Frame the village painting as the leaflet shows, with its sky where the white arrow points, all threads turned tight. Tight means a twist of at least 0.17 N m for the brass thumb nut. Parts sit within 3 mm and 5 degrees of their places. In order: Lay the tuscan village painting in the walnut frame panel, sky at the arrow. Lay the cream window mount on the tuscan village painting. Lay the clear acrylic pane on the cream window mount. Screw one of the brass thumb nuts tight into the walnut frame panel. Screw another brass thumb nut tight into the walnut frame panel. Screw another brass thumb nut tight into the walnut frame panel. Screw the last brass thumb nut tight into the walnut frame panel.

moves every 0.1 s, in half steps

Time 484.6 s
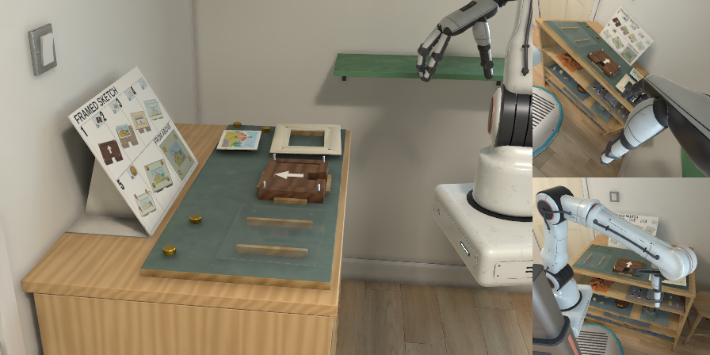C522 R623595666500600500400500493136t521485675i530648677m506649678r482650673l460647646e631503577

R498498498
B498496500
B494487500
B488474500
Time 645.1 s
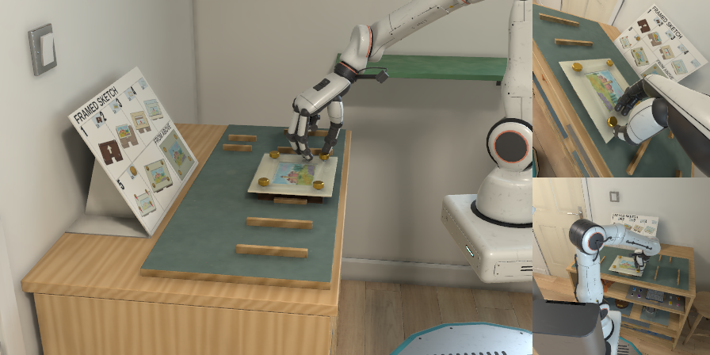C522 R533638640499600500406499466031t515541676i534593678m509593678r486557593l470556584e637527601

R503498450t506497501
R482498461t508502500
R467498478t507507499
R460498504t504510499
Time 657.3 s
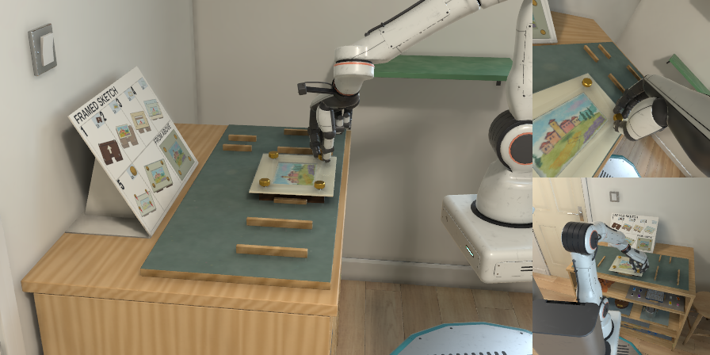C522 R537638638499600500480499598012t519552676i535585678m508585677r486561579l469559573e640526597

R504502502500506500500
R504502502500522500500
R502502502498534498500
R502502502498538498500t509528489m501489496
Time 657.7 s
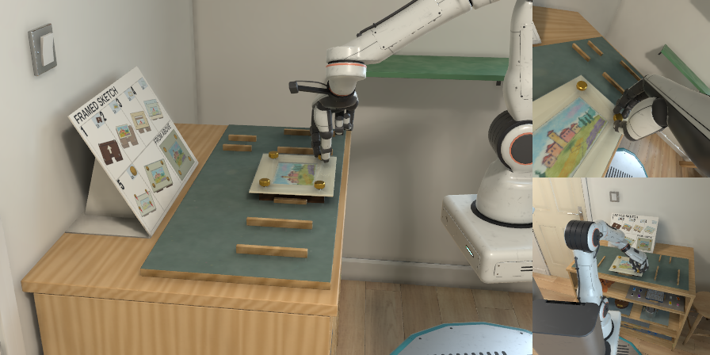C522 R537638638499600500497500600012t519552676i534584678m508585676r486561579l469559573e636526597

R504502500498538498500
R504502500498540498500
R504502500498540498500
R502502500498538498500
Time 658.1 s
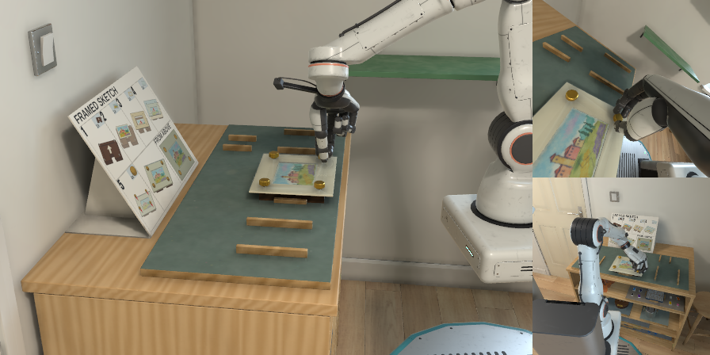C522 R537638638499600501525500597012t517552676i535584678m509586677r486561579l469559573e627528598

R502502500498538498500t513529489
R504504500498540498500
R504504500498534500500
R504504500498518500500
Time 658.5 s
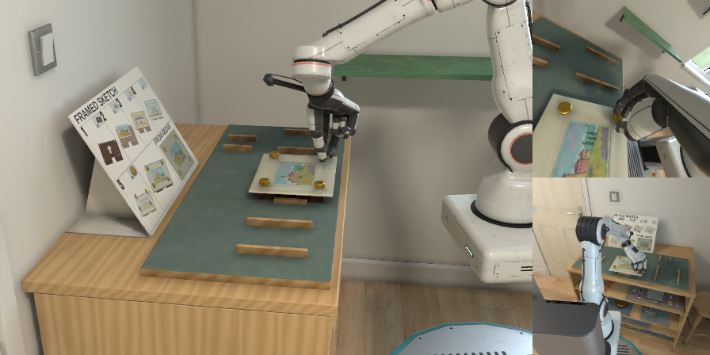C522 R537638638499600501548500588012t516552675i535584677m510587678r486561579l469559573e619529599

Rt516529489i496483494m499487494
hold
hold
R502502500498518500500t517529489
R502502500498534500500
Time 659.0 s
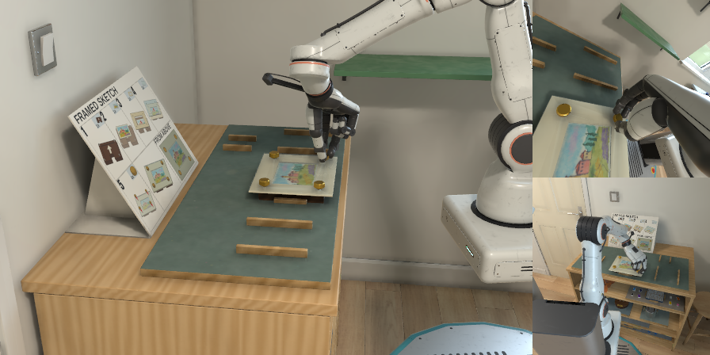C522 R537638638499600501553500585012t516552676i535584678m509586677r486561579l469559573e617530599

R502504502498540498500t518529488
R504504500498540498500t510529488m499486494
R504504496498540500500t497523491m499485494
R502502494498538500500t489515494i498490496m499488495
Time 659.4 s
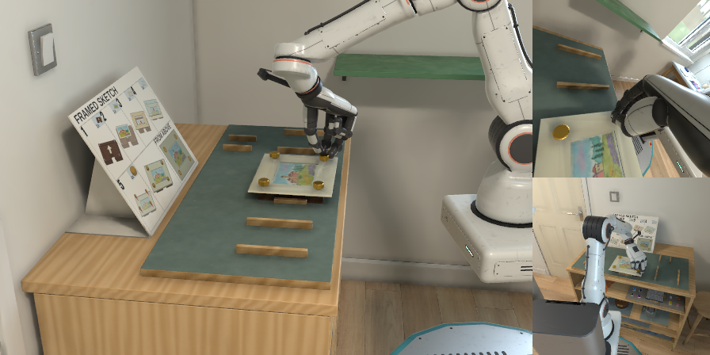C522 R537638640500600501573500569000t536568670i533578676m509584676r486561579l469559573e609533601

R500504494498538500500
R500504494496538500500m499488495
R500504492496538500500
R500504492496536500500
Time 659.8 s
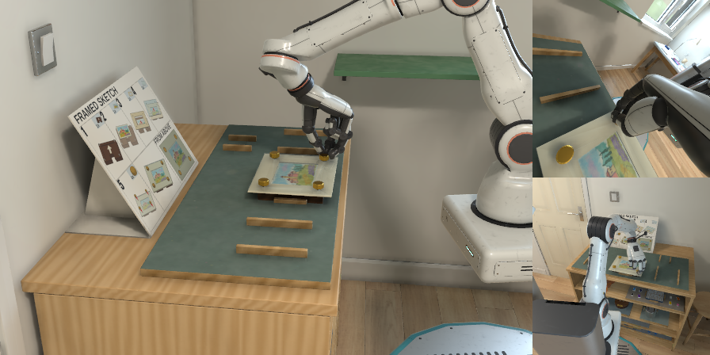C522 R537638640499600501591500542000t536568670i533581677m508585677r486561579l469559573e603535604

R500504492498522500500t490512495
Ri498487495
hold
R500506492496500500500
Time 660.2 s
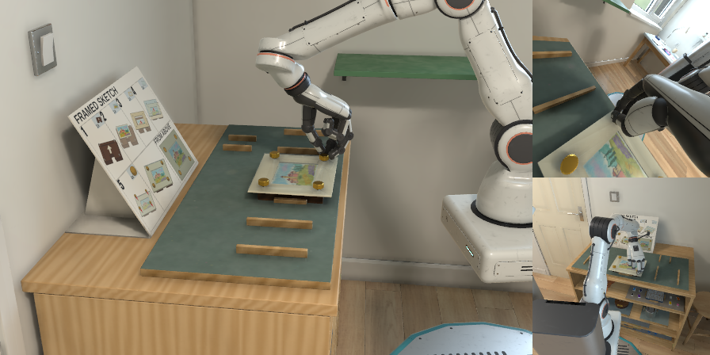C522 R537638640500600502595500533000t536568670i533582677m508585677r486561579l469559573e602536605

R500504492t494511496
R500502492t492502499i499493497m500492496r500499502l501499502
R500498492498498500500t489485504i500503500m500501499r500498505l501498503
R500492494498484500500t487473506i501510501m500507501r500497511l501497510
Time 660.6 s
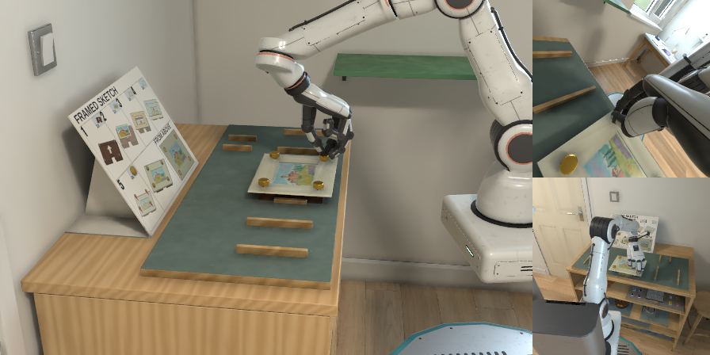C522 R537638640500600501594500534000t535565671i533582677m509586677r486559583l469558575e602536605

R500488494496468500500t486470506i501512501m500509501r500498507l501497509
R502490494498460500500t485472505
R502492498500458502500t494490501m500503500r500500503
R502494500500458502500t499500500l500500502
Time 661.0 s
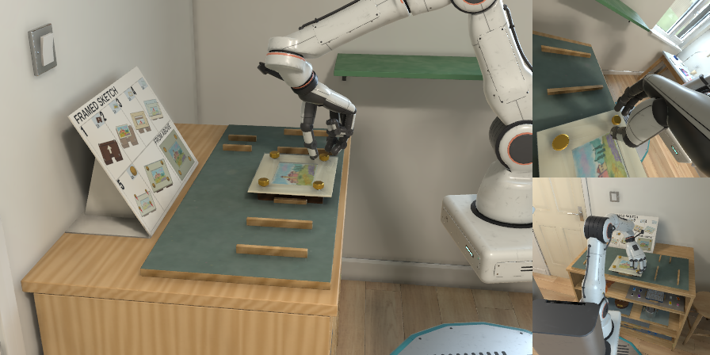C522 R537636639500600500582500557037t519535677i534593678m509594678r486557589l470555583e608533602

R502498500500460500500t502504500r500500503
R502502498500462500500t502504500r500500503
R500506498500460500500
R502508500500460500500
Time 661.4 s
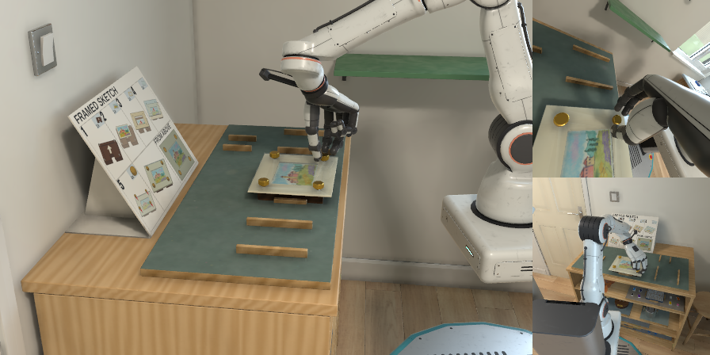C522 R537637639500600500561500579033t521539677i534593678m509594678r486557593l470555585e615531600

R502508500500464500500
R502504500500478502500
hold
hold
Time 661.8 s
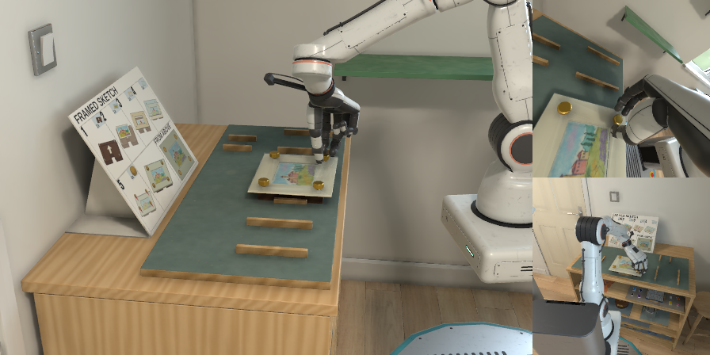C522 R537638639499600500546501589032t521540677i534593678m509594678r486557594l470555585e619529599

R500498500
Rt500503500i500498500m500498500
R502502498t500505500i500496500m500496500
R502504498
R502504498t500504500i500496500m500496500
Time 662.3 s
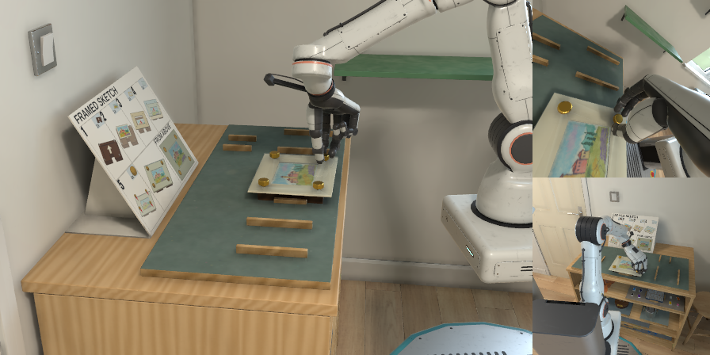C522 R537638638499600500546501589025t521544677i534590678m508590678r486557594l470555585e619529599

R502502500t500504500i500496500m500496500
Rt500505500i500496500m500496500
R502502502502502498500t500505500i500496500m500496500
R502502500502516498500t500506500i500496500m500501500
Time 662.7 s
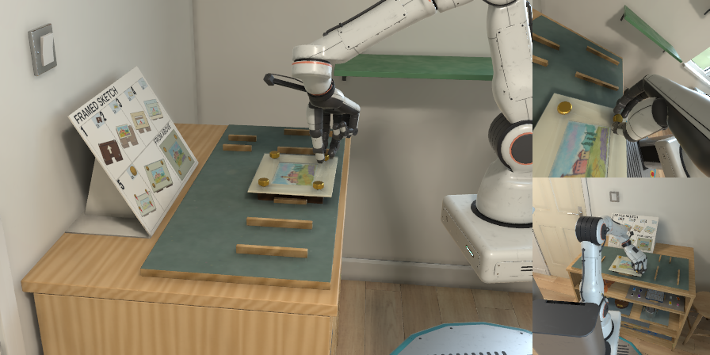C522 R537638638499600500548500588018t521547677i534585678m509586678r486557594l470555585e619529599

R500504500500530500500t500501499i500495500
R500504502500538500500t501506498i499498499m500497499
R502504502500540498500t503514496i498494498m500492498r500500496l501501497
R502502500500540498500t504523493i498491496m500488496l501501496
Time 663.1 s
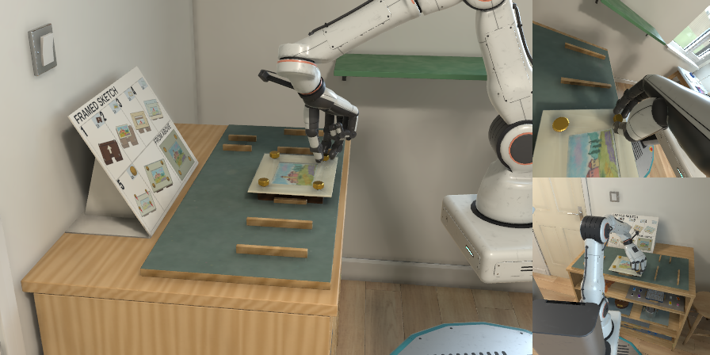C522 R537638638499600500568500574015t519548676i534584678m509586678r486557593l470556584e612532600

R502502500500538500500t505525492i498490496r500500496
R502502502498538500500t506524492i498489496m500489495r500500496l501501496
R502502502498540500500t508523492r500500496
R502502502500540500500m499488495r500500496l501501497
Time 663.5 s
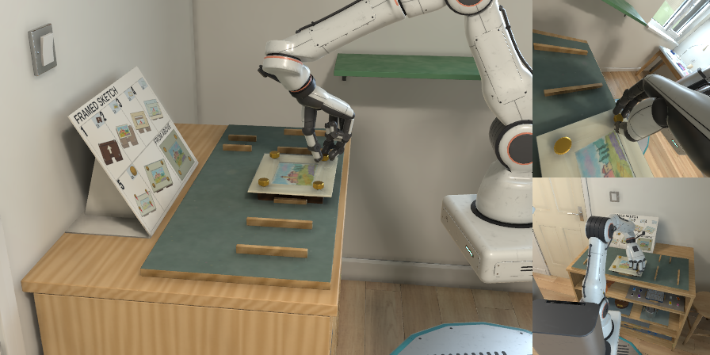C522 R536638639499600500588501548012t517550676i534582677m509587678r486557587l470557578e606534603

R502502500500540498500t510523492i497491497r499501496l500501497
R504502500498540498500
R504502498498540500500t512522493m499486494r499501496l500501497
R504502498498540500500
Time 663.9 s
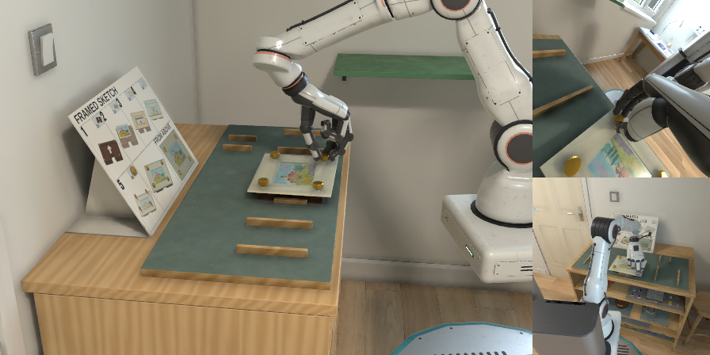C522 R536638639500600501598500522012t514551676i534581677m509588679r486558583l469559575e600537606

R502502498498540500500t515522493r500501497l500501497
R502502496498540500500
R502502494498538502500t506521493i499495498m499483493r500502498
R502502492500526502500
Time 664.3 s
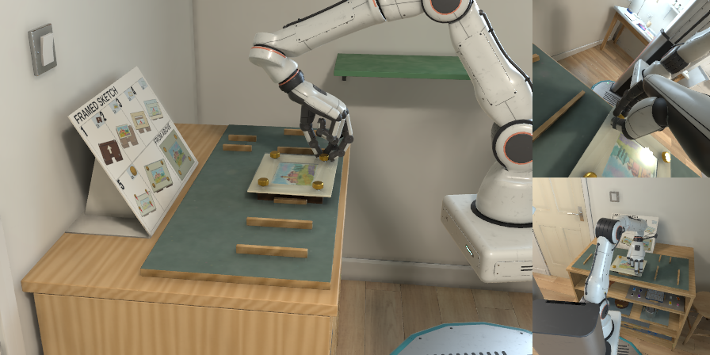C522 R537638640500600501600500498007t528555675i533578676m508589678r486559580l469559573e597540609

R501502490t497516494r499502499
Rt492512496i499497499m500481492
hold
R499502490498502500500t493509497i499498499m500485494
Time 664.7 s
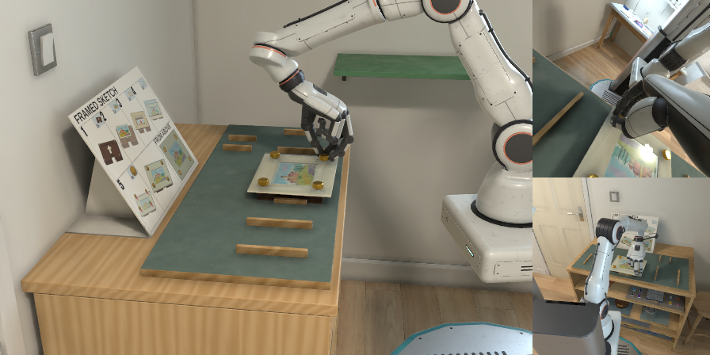C522 R537638640500600501600500494003t531558675i533577676m509588678r485561580l469559573e597540610

R499498490t498503499i500499500m499495499
R499494490498498500500t500500499i500501500m499500500
R501490490498482500500t500499500i500501500m499501500
R501488490498466500500t499499499i500502499m499502499
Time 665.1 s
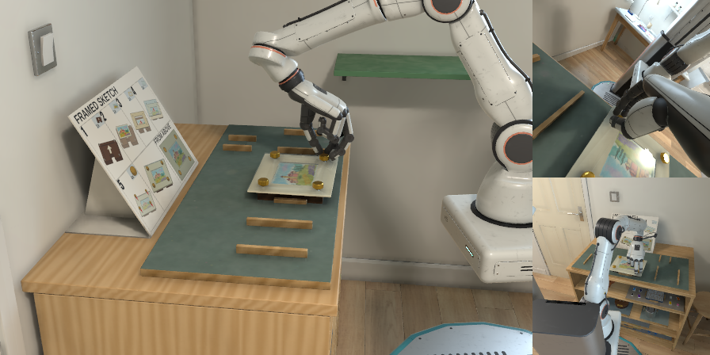C522 R537637640500600500600500499007t532557674i533580676m509590679r485561580l469559573e597539609

R502486492500458502500t498498500i500501499m500503499
R502490496500456500500t497491501i500506500m500506500r500499502l500499502
R502494498500456500500t494487502i500510502l500500504
R502498500500458500500t493488502i500510502m500501500r500497508l501497507
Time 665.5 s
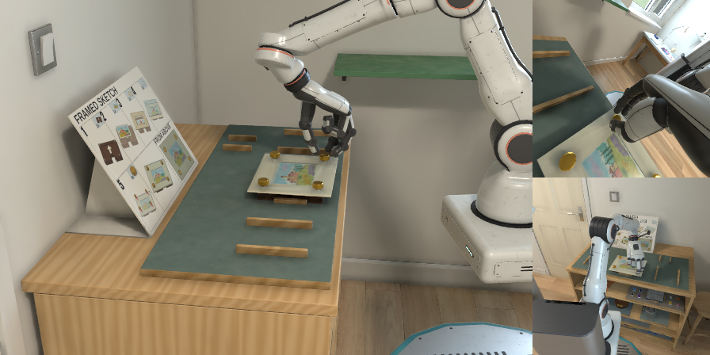C522 R537636638500600499594501535023t527547676i533588677m508595678r485559582l468559575e602536605

R502498500502458500500t494492501i500507501r500498506l502496506
R502498500502456500500t496496501i501503501l501497506
R502498498500458500500t497497501i500502501m501499500r500500503l501498504
R502498498500458500500t498498500r500500503l501500503
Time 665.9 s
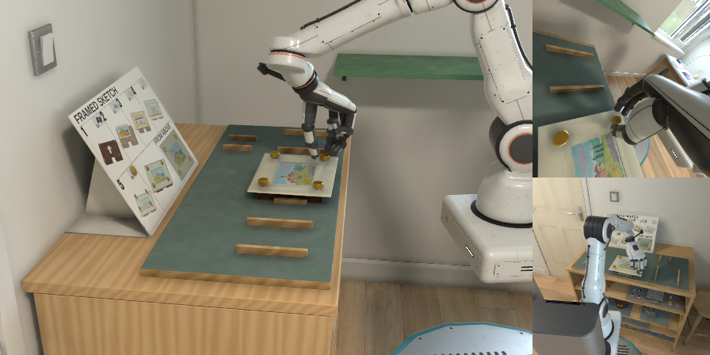C522 R537636639500600500577500563032t522540677i534593678m509594678r486557589l469555582e608533602

R502502500502456500500r500500503l501500502
R502504500502456500500r500500503l500501502
R502506500500458502500r500500503
R502508500500460502500r500500503
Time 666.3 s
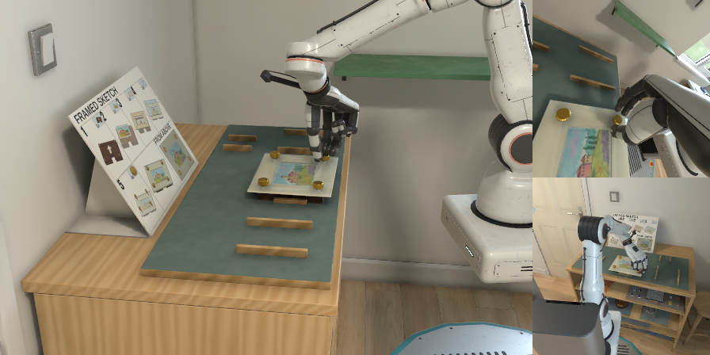C522 R537637639500600500552500585032t521540677i533593678m509594678r486557592l469556585e616530599

R502506500500476500500
R502500498l501500500
hold
R502498500
hold
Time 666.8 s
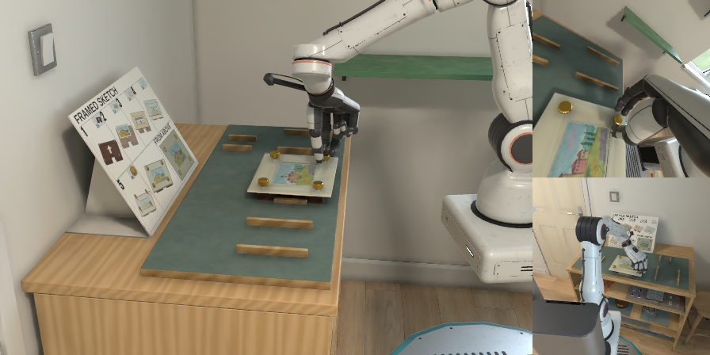C522 R537638638500600500546500589032t521540677i533593678m509594678r486557594l470556585e619529599

hold
R500502500t500505500i500494500m500494500
R500506498
Ri500494500m500494500
Rt500504500i500494500m500494500
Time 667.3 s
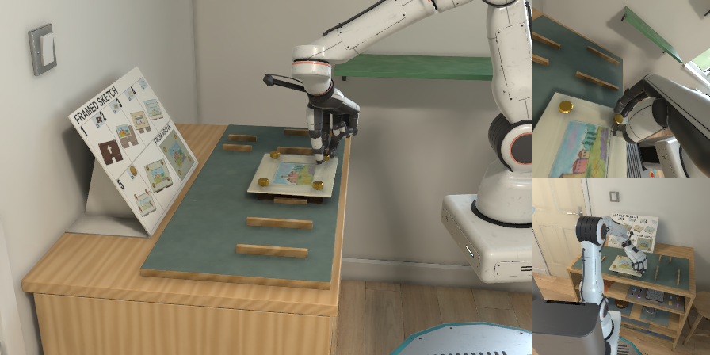C522 R537638638500600500546500589024t521543677i533588678m509588678r486557594l470556585e619529599

Rt500504500i500494500m500499500
R502502500500502500500t500504500i500494499
R502502500500516500500t500505500i500498499
R502502500500532500500t500507498i499495498m499494498r500500499l500500499
